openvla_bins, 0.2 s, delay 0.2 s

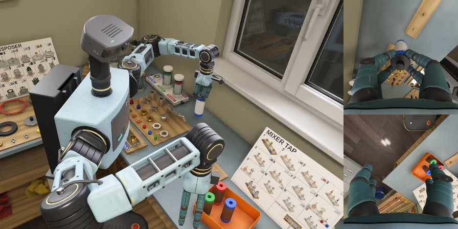R 55 232 778, -9 77 63, 17 -61 77, 112, tips 19 -66 131, 19 66 131, -19 66 131, -19 -66 131. L 141 -86 1359, -8 77 63, -46 53 -71, 16, tips 20 16 129, 19 -17 130, -19 -18 130, -19 17 130. Base. Camera 1061, 8 -77 -63

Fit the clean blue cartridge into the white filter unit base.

127 126 129 128 128 128 255 128 128 128 128 128 128 128 128 128 128 128 128 127 127 130 128 128 128 3 128 128 128 128 128 128 128 128 128 128 128 128 98 156 128
